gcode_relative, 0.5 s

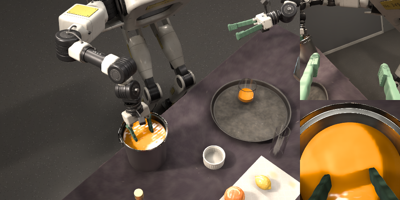R 757 -385 117, 38 5 -92, 13 -99 0, 42. L 455 200 204, -20 -96 -19, -86 26 -43, 124. Camera 1684 -681 1585, -59 21 -78, 42 91 -7

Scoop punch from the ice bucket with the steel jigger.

T1 G91 G1 X0.0 Y-0.7 Z10.5 A0.0 B0.0 C0.0 S35.5
T2 G91 G1 X0.0 Y-0.2 Z0.0
